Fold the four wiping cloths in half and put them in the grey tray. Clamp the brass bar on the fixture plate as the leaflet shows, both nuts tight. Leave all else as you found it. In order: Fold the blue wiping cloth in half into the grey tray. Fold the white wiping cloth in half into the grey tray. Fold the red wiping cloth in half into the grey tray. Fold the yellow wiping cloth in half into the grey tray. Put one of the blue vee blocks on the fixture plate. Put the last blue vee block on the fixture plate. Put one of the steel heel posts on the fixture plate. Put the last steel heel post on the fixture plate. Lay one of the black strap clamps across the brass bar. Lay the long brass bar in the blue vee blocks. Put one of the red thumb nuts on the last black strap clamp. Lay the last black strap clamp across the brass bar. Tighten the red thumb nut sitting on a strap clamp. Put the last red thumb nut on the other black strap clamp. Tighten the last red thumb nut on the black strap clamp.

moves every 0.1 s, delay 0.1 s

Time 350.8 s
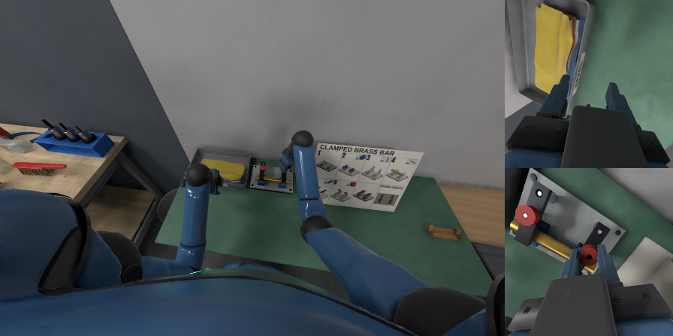C555 R541669368490598515583500556028e553638284 L462663341505593537495537407058e450653253 E509554

R499502499
R499502499
R499502500
R500502500
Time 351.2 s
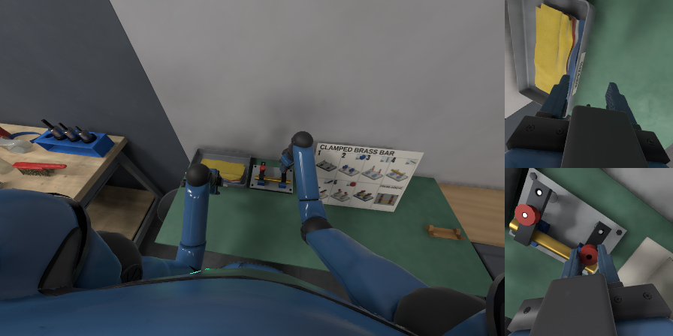C555 R541670368490598515583500556028e553638283 L462663341505593537495537407058e450653253 E509554

R500502500
R500503499
R500502499
hold
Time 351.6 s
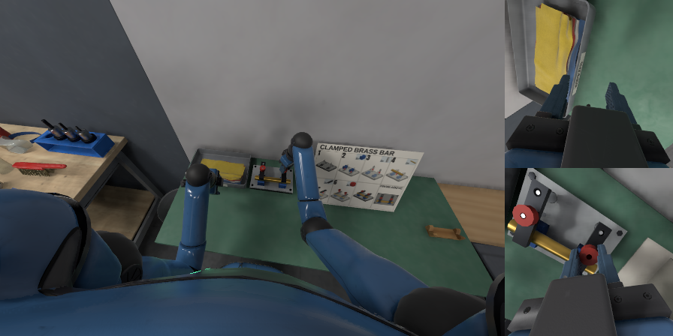C555 R541671368490598515583500556028e553638283 L462663341505593537495537407058e450653253 E509554

R500500500
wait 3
R500500499
R500501499
R500502500
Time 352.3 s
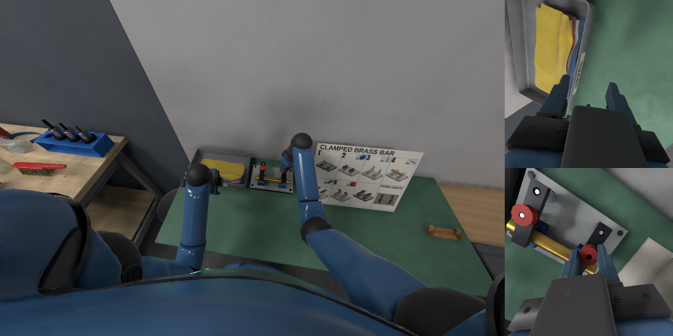C555 R541672368490598515583500556028e553638283 L462663341505593537495537407058e450653253 E509554

R500502500
R500502500
R500502500
R500502500
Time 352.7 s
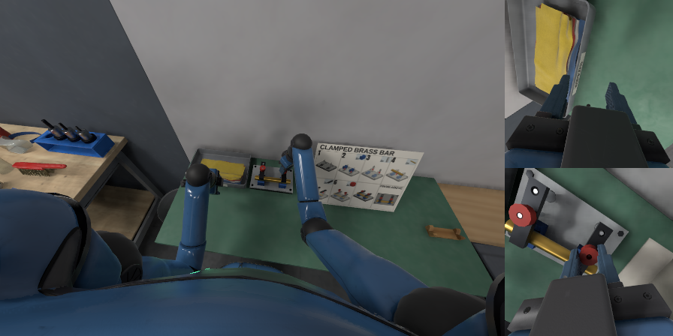C555 R541673368490598515583500556028e553638283 L462663341505593537495537407058e450653253 E509554

hold
hold
R500500500500500500511
hold
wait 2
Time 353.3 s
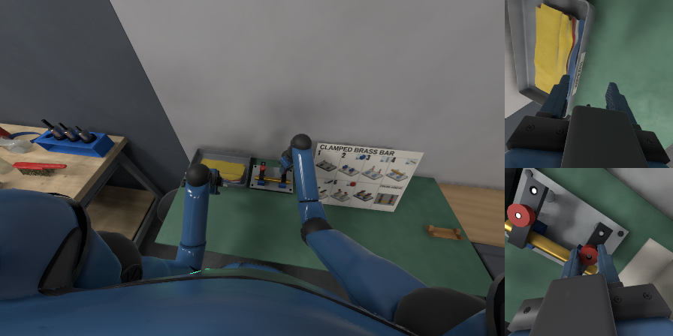C555 R541673368490598515583500556028e553638283 L462663341505593537495537407058e450653253 E509554

hold
R500500499
R500500499499500500500
R500500499497500498500
R500500500495500496500
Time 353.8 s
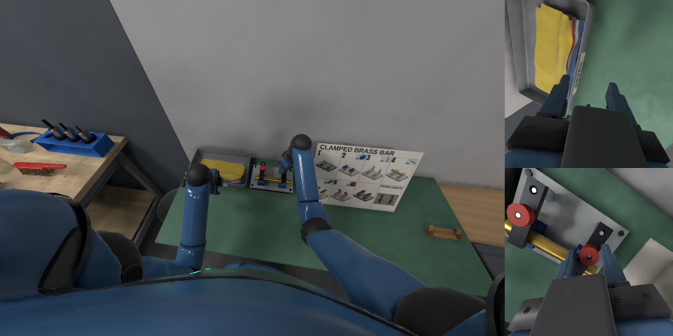C555 R541673368490598514583501556039e553638283 L462663341505593537495537407058e450653253 E509554

R500500500492500494500
R500500500491500494500
R500500499493500495500
R500499499496500497500
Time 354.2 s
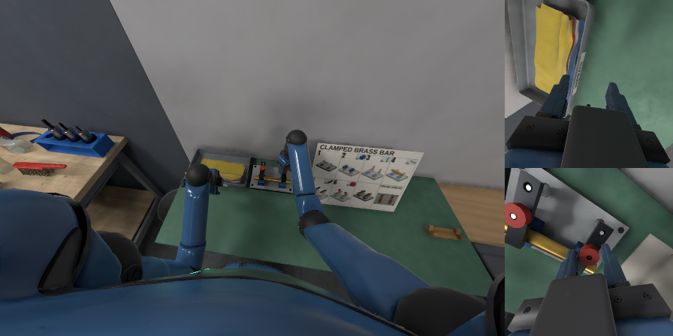C555 R541674367497600504583500556039e551634288 L462663341505593537495537407058e450653253 E509554

hold
hold
hold
hold
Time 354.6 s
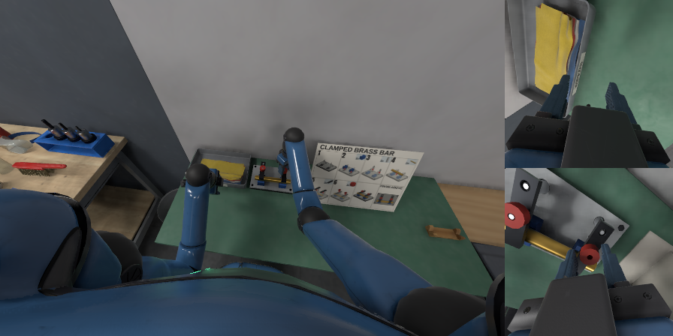C555 R541673367500600500583500556039e550633290 L462663341505593537495537407058e450653253 E509554

hold
hold
R500501500
hold
R500500500
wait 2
R500500500500500500497
R500500500500499500461
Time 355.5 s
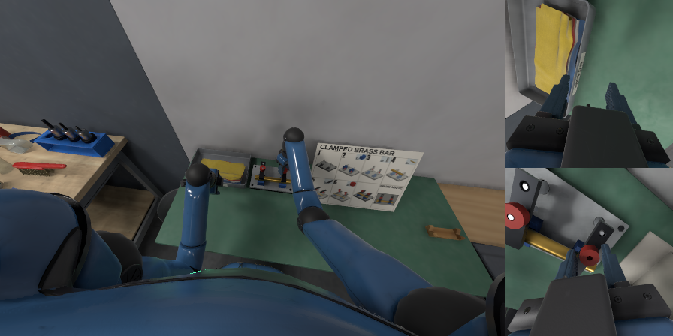C555 R541674367500600500583500556039e550633290 L462663341505593537495537407058e450653253 E509554

hold
R500499500
hold
hold
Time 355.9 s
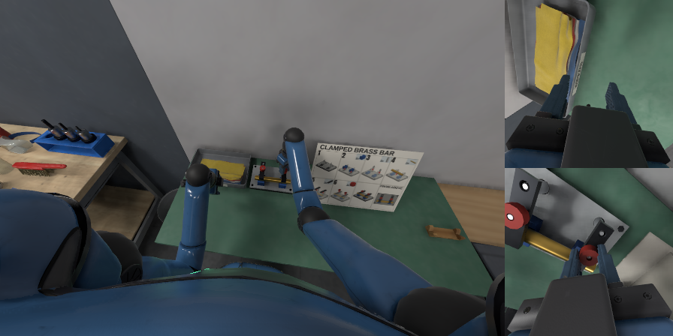C555 R541674368500600500583500556028e550633290 L462663341505593537495537407058e450653253 E509554

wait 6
R499498499
hold
hold
hold
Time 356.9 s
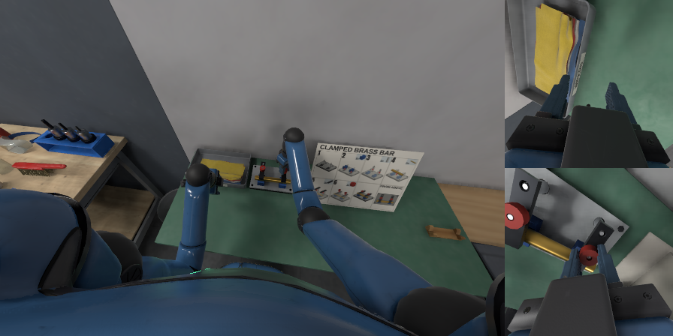C555 R541674367500600500583500556028e550633290 L462664341505593537495537407058e450653252 E509554

R499500499500505500500
R499501499500511500500
R500501499500516500500
R500501499500520500500
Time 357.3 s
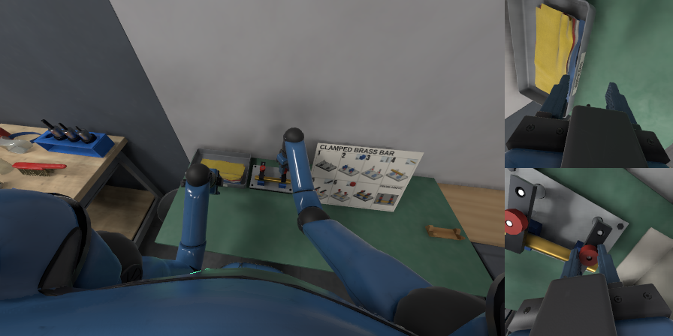C555 R541674368500600500588500547028e550633290 L462663341505593537495537407058e450653253 E509554

R499501499500528500500
R499501499500536500500
R499501499500539500500
R499501499500540500500
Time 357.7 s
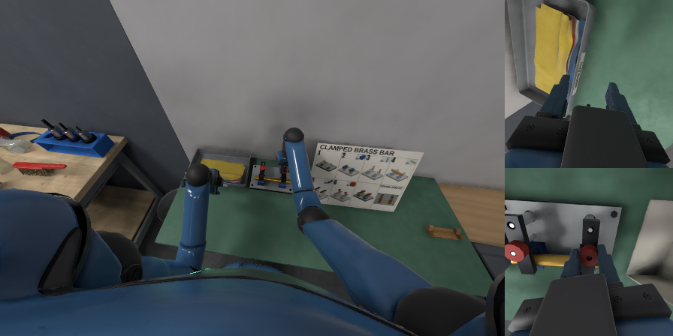C555 R541674368500600500600500503028e550633290 L462663341505593537495537407058e450653253 E509554

R499501499500540500500
R499501499500540501500
R499501499500540501500
R499501499500540500500
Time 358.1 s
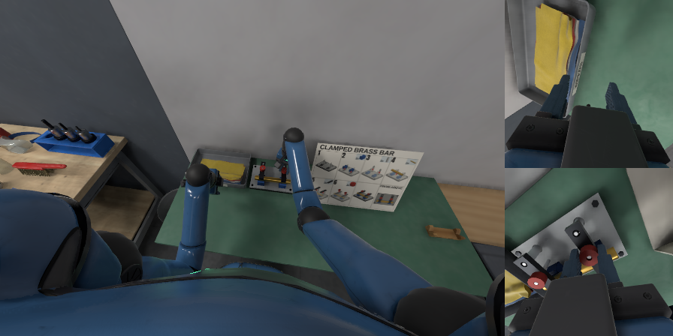C555 R541674368500600500584500446028e550633290 L462663341505593537495537407058e450653253 E509554

R499501499500540500500
R499501499500540501500
R499501499500540501500
R499501499500540500500
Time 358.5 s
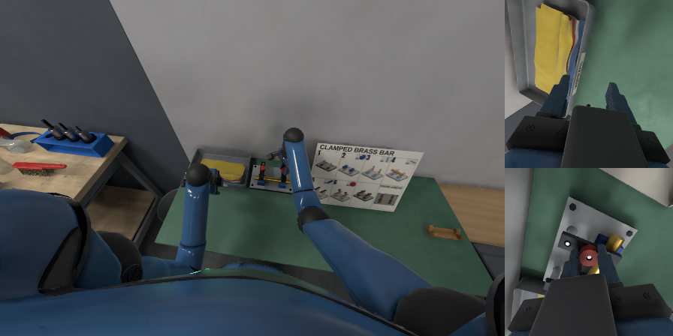C555 R541674368500600500538500408028e550633290 L462663341505593537495537407058e450653253 E509554

R499501499500541501500
R499501499500540501500
R499501499500540500500
R499501499500540500500
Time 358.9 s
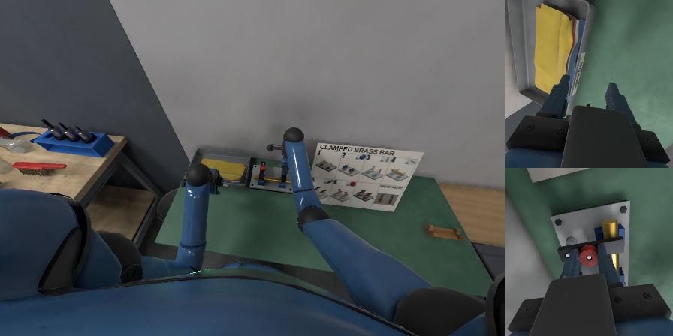C555 R541674368500600500479500402028e550633290 L462663341505593537495537407058e450653253 E509554

R499501499500540500500
R499501499500540500500
R499501499500540500500
R499501499500539500500
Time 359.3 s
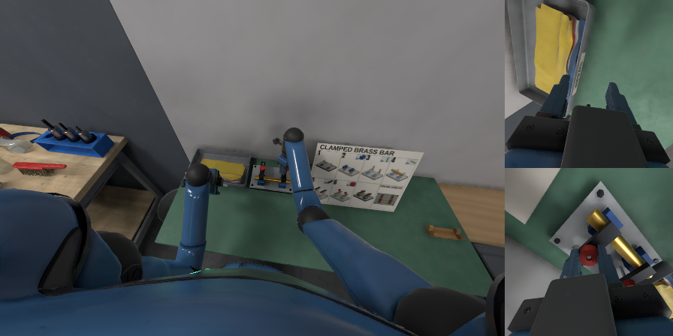C555 R541674368500600500427500432028e550633290 L462663341505593537495537407058e450653253 E509554

R499501499500532500500
R499501499500523500500
R499501499500512500500
R499501499500504500500
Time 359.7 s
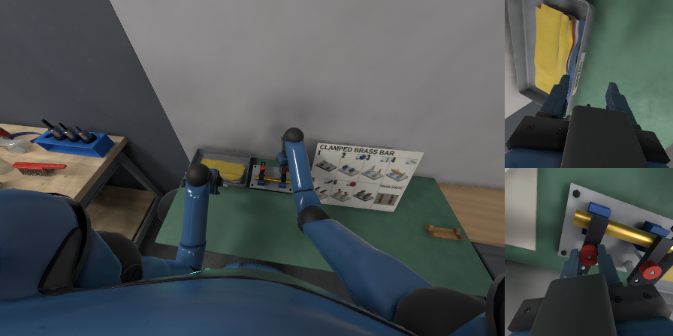C555 R541674368500600500405500468028e550633290 L462663341505593537495537407058e450653253 E509554

hold
hold
R499501499500500500511
hold
hold
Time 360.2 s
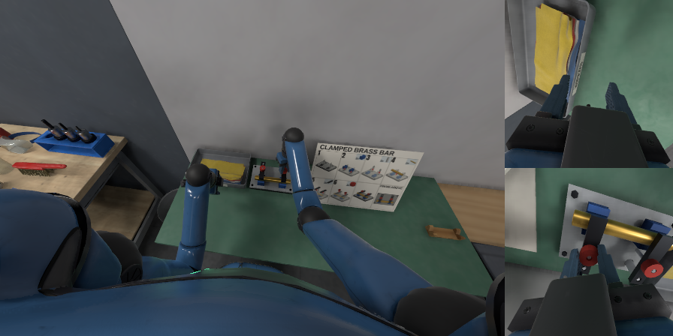C555 R541674368500600500405500470028e550633290 L462663341505593537495537407058e450653253 E509554

R500500500
R500499500500494500500
R501499500500485500500
R500500500500473500500
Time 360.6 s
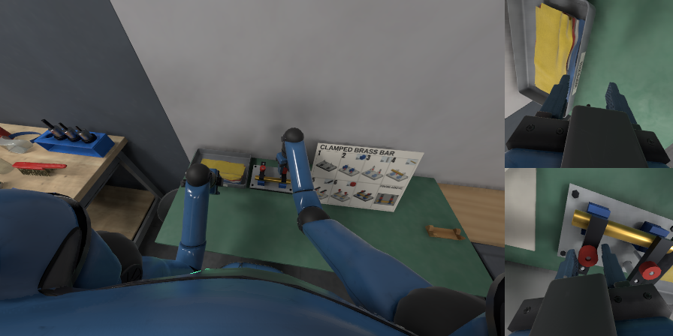C555 R541674367500600500407500463039e550633290 L462663341505593537495537407058e450653253 E509554

R500500500500461500500
R500500500500454500500
R500499500500452500500
R500500500500452500500
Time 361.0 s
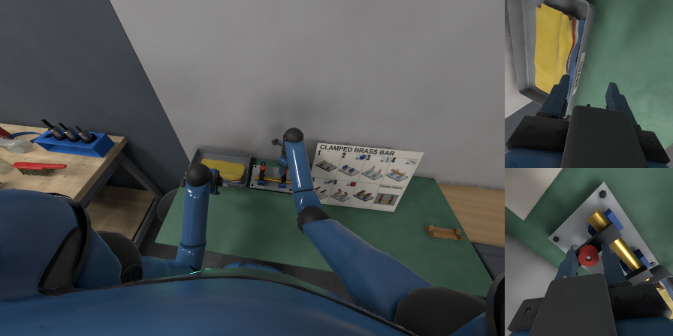C555 R541674367500600500444500417039e550633290 L462663341505593537495537407058e450653253 E509554

R500500500500452500500
R500500499500451500500
R500499499500451500500
R500500500500452500500
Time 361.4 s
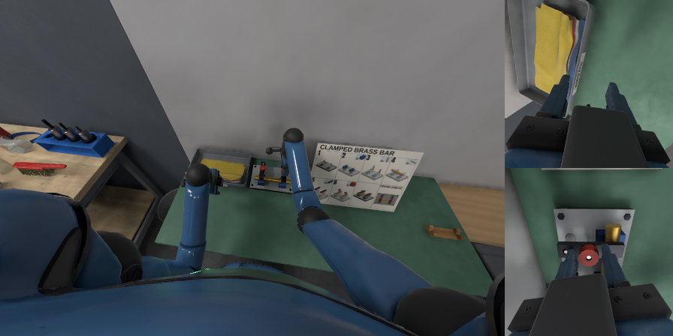C555 R541674367500600500514500401039e550633290 L462663341505593537495537407058e450653253 E509554

R500500500500452500500
R500500500500452500500
R500500500500452500500
R500500500500452500500
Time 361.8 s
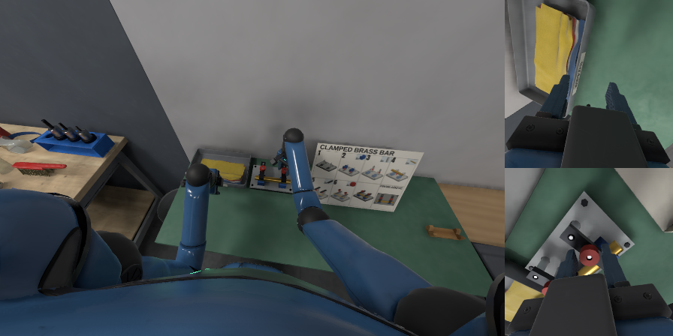C555 R541674367500600500577500436039e550633290 L462663341505593537495537407058e450653253 E509554

R500499499499452500500
R500499499499452500500
R500500500500452500500
R500500500501452500500
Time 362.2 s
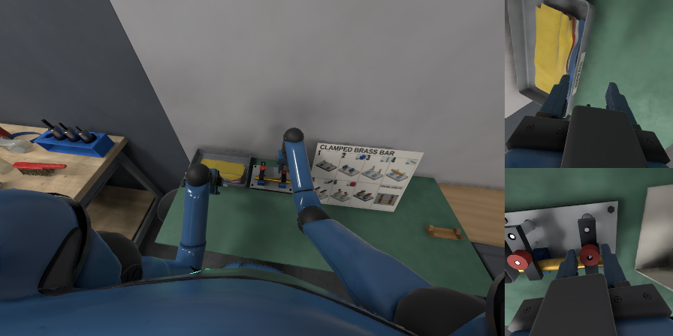C555 R541674367500600500600500504039e550633290 L462663341505593537495537407058e450653253 E509554

R500500500500452500500
R500499500500458500500
R500499500500467500500
R500500500500479500500
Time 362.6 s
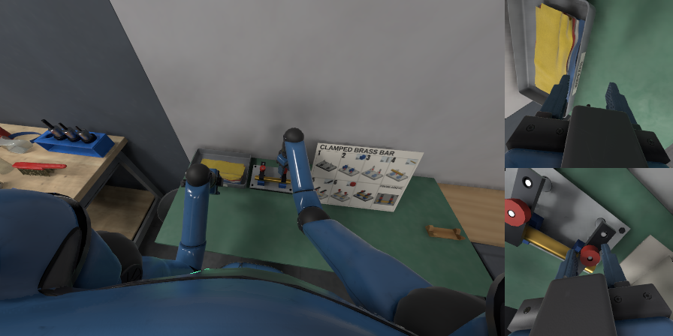C555 R541674367500600500576500565039e550633290 L462663341505593537495537407058e450653253 E509554

R500500500500491500500
hold
hold
R500500500500500500461
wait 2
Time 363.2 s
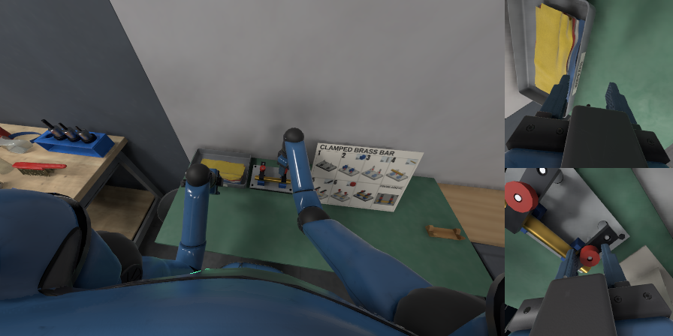C555 R541674367500600500567500574039e550633290 L462663341505593537495537407058e450653253 E509554

hold
R500499499
hold
hold
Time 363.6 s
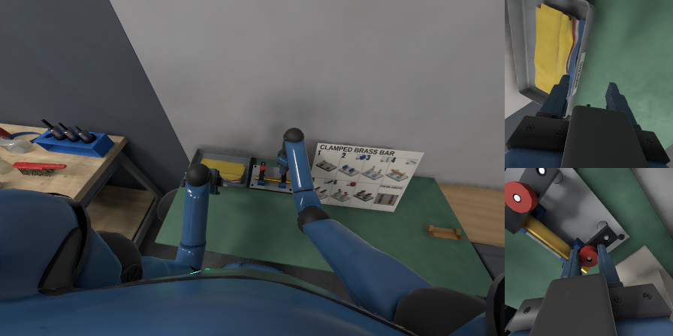C555 R541674367500600500567500574028e550633290 L462664341505593537495537407058e450653253 E509554

hold
R500499499500509500500
R500499499500519500500
R500499499500528500500
R500499499500536500500
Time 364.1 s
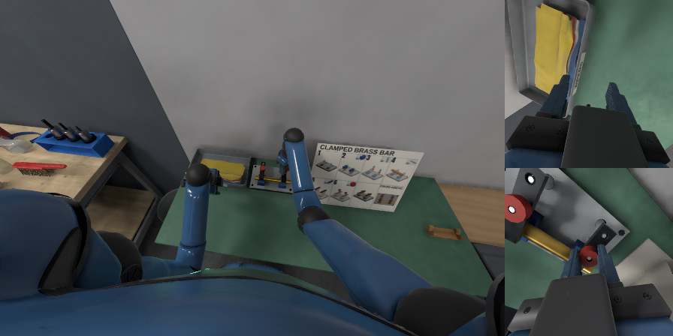C555 R541674367500600500580500560028e550633290 L462664341505593537495537407058e450653253 E509554

R500499499500540500500
R500499499500540500500
R500499499500540500500
R499499499500540500500
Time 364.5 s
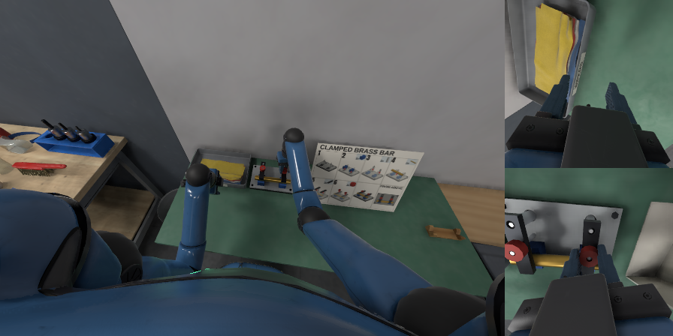C555 R541674368500600500600500505028e550633290 L462664341505593537495537407058e450653253 E509554

R499499499500540500500
R499499499500540500500
R499499499500540500500
R499499499500540500500
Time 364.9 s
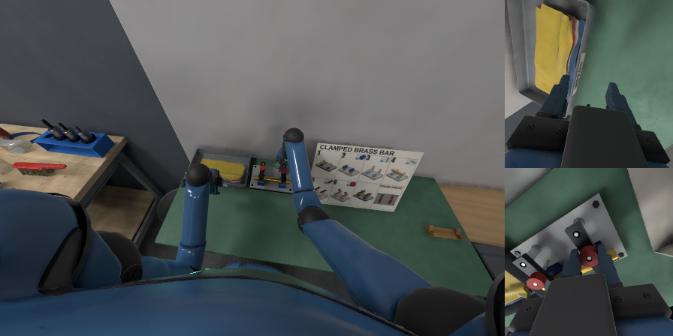C555 R541674368500600500585500447028e550633290 L462663341505593537495537407058e450653253 E509554

R499499499500540500500
R499499499500540500500
R499499499500540500500
R499499499500540500500
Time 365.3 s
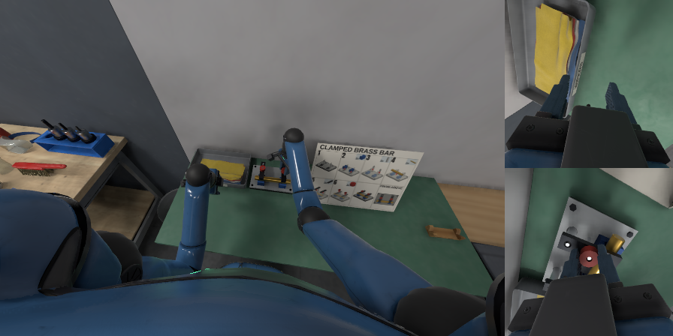C555 R541675367500600500539500408028e550633290 L462663341505593537495537407058e450653253 E509554

R499499499500540500500
R499499499500540501500
R499499499500540501500
R499499499500540500500
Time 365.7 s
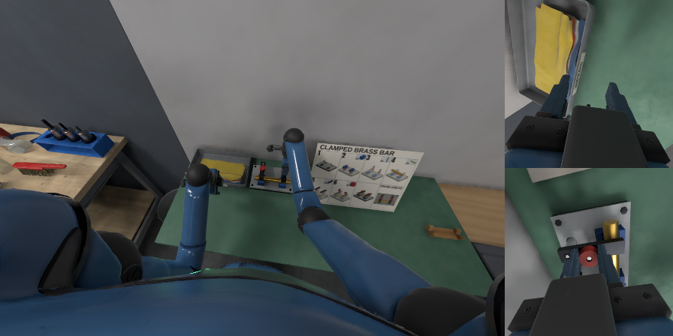C555 R541675367500600500479500402028e550633290 L462663341505593537495537407058e450653253 E509554

R499499500500540500500
R499499500500540500500
R499499500500540500500
R499499500500539500500
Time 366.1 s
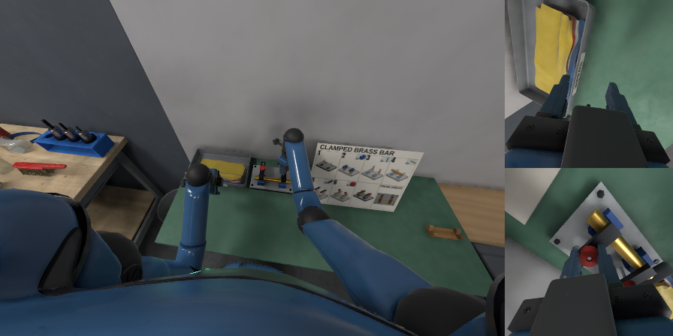C555 R541675367500600500427500432028e550633290 L462663341505593537495537407058e450653253 E509554

R499499500500532500500
R499498500500523500500
R499498500500512500500
hold
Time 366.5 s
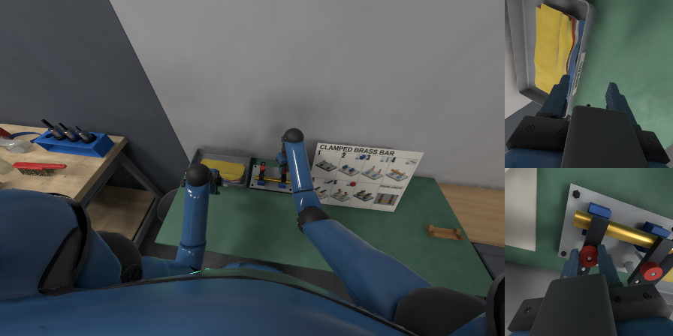C555 R541675367500600500405500468028e550633290 L462663341505593537495537407058e450653253 E509554

hold
R499498500500500500511
hold
hold
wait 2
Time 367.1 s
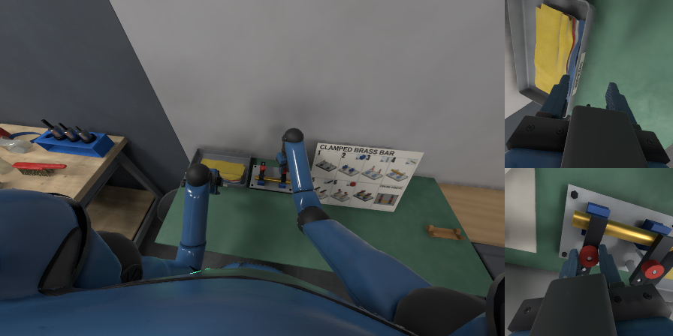C555 R541674367500600500405500470038e550633290 L462663341505593537495537407058e450653253 E509554

hold
R501500500500498500500
R501500500500489500500
R500500500500479500500
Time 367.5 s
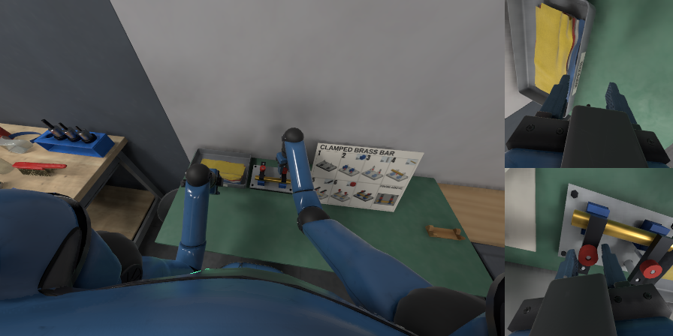C555 R541674367500600500406500467039e550633290 L462663341505593537495537407058e450653253 E509554

R500500499500467500500
R500500499500457500500
R500500500500453500500
R500500500500452500500
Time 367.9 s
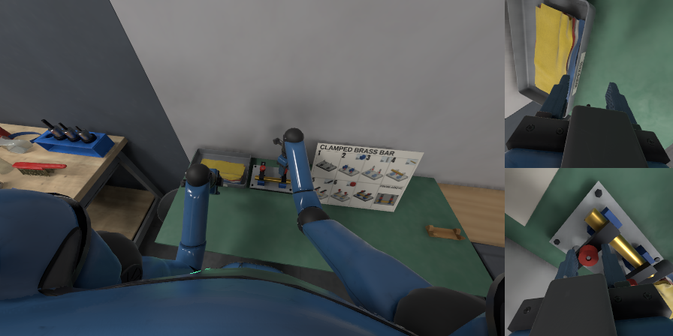C555 R541674367500600500437500423039e550633290 L462663341505593537495537407058e450653253 E509554

R500500500500451500500
R500500500500452500500
R500499500500452500500
R500499499500452500500
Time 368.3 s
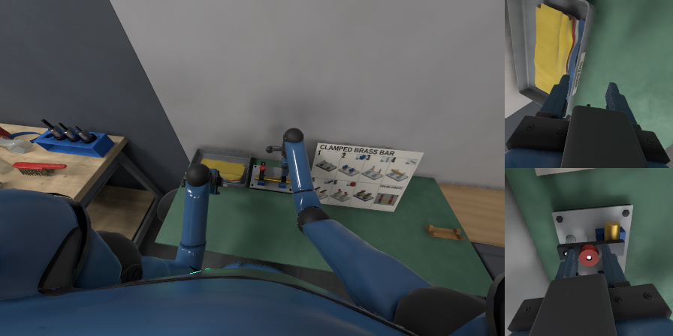C555 R541674367500600500505500400039e550633290 L462663341505593537495537407058e450653253 E509554

R500500499500452500500
R500500500500452500500
R500500500500452500500
R500500500500452500500
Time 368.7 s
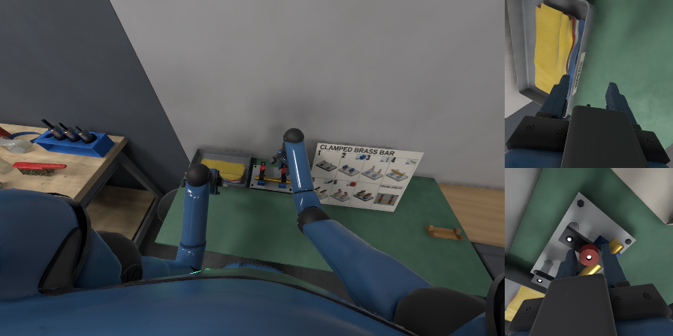C555 R541674367500600500570500429039e550633290 L462663341505593537495537407058e450653253 E509554

R500500500500451500500
R500499500500452500500
R500499500500452499500
R500500500500452499500
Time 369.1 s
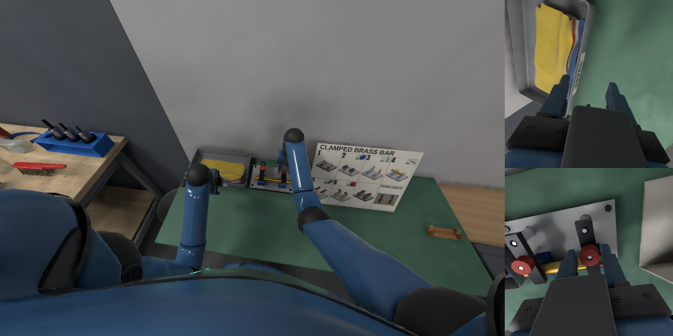C555 R541674367500600500600500494039e550633290 L462663341505593537495537407058e450653253 E509554

R500500499500452500500
R500499499500454500500
R500499500500462500500
R500500500500472500500
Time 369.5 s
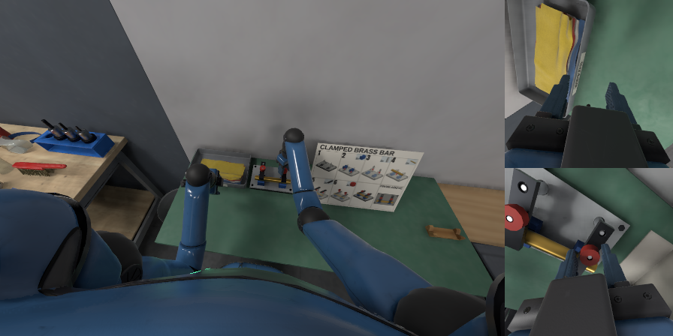C555 R541674367500600500580500560039e550633290 L462663341505593537495537407058e450653253 E509554

R500500500500485500500
hold
hold
R500500500500501500461
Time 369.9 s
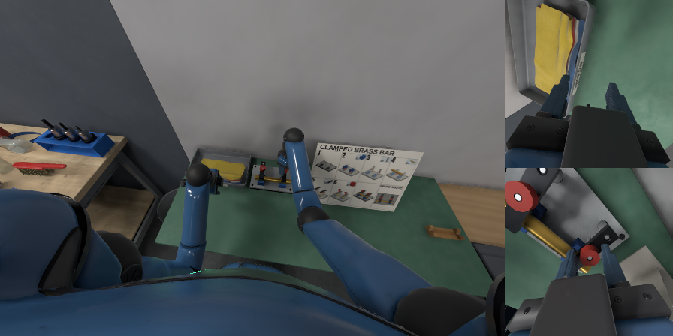C555 R541674367500600500567500574039e550633290 L462663341505593537495537407058e450653253 E509554

hold
R500499500500500500500
hold
hold
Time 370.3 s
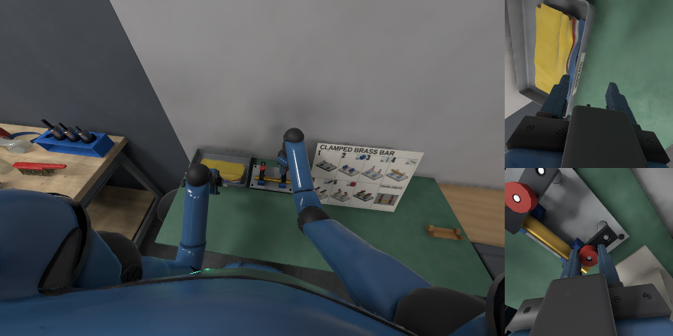C555 R541674367500600500567500574028e550633290 L462663341505593537495537407058e450653253 E509554

R500499499
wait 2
R500499499500508500500
R500499499500518500500
R500499499500529500500
R500499499500536500500
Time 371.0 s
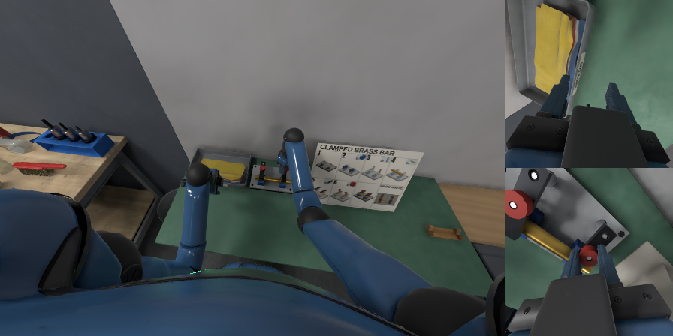C555 R541674367500600500576500565028e550633290 L462663341505593537495537407058e450653253 E509554

R500499499500539500500
R499499499500540500500
R499499499500540500500
R499499499500540500500
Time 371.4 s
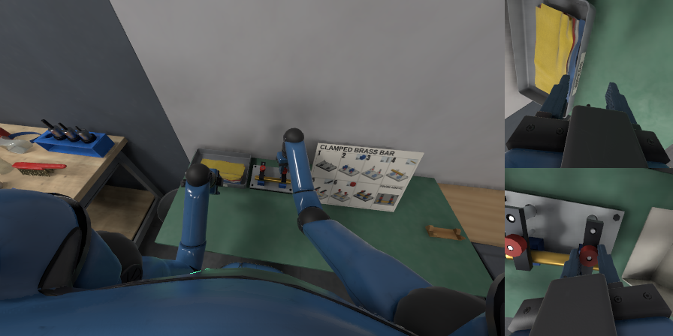C555 R541674367500600500599500513028e550633290 L462664341505593537495537407058e450653253 E509554

R499499499500540500500
R499499499500540500500
R499499499500540500500
R499499499500540500500
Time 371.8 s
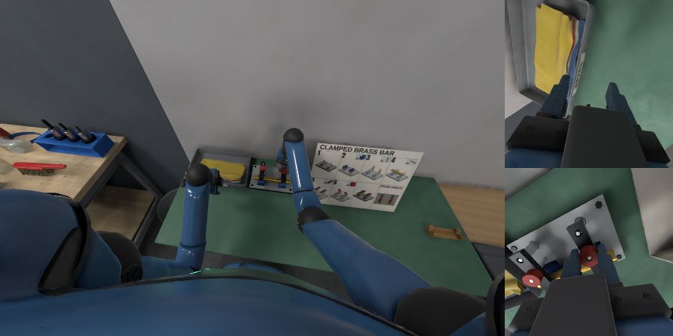C555 R541674367500600500589500454028e550633290 L462663341505593537495537407058e450653253 E509554

R499499499500540501500
R499499499500540501500
R499499499500540500500
R499499499500540501500
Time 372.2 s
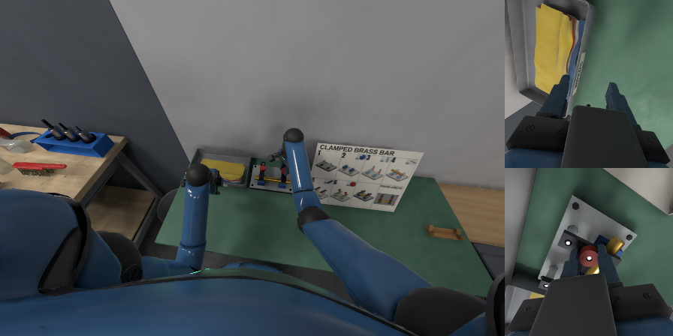C555 R541675367500600500546500411028e550633290 L462664341505593537495537407058e450653253 E509554

R499499499500540501500
R499499499500540500500
R499499499500541500500
R499499499500541500500
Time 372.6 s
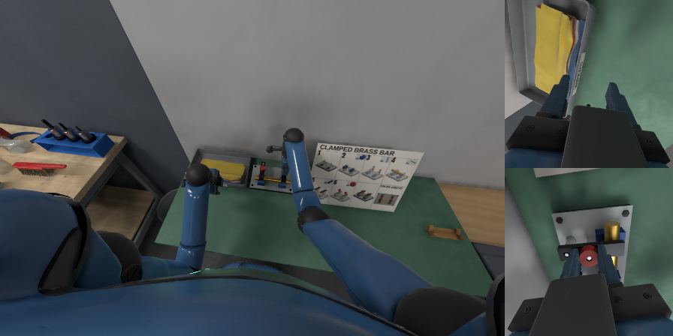C555 R541675367500600500487500401028e550633290 L462663341505593537495537407058e450653253 E509554

R499499499500540500500
R499499500500539500500
R499499500500540500500
R499499500500539500500
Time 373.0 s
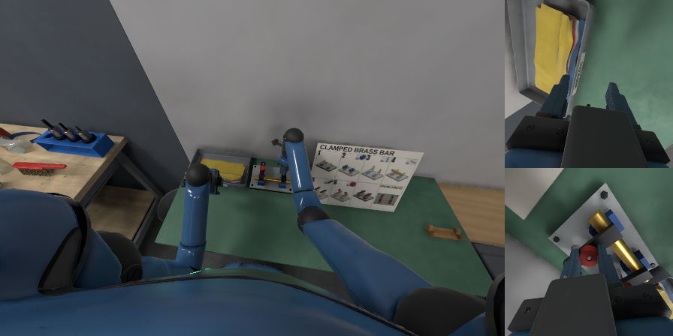C555 R541675367500600500432500426028e550633290 L462663341505593537495537407058e450653253 E509554

R499499500500532500500
R499499500500523500500
R499499500500512500500
hold
